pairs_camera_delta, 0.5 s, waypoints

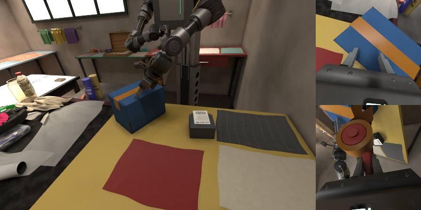R 80 -311 918, 13 90 -41, 59 25 76, 22. L -98 -65 770, -55 58 60, 28 -54 79, 60. Base. Camera 1366, -8 -84 -54

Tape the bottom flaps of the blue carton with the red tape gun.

R: position x=+16 y=-22 z=+3 rotation rx=-1.9 ry=-1.1 rz=+2.0 grip=-21 | L: position x=+2 y=+6 z=+5 rotation rx=+0.5 ry=+0.6 rz=-0.7 | base forward=+0 left=+0 turn_left=+0.0
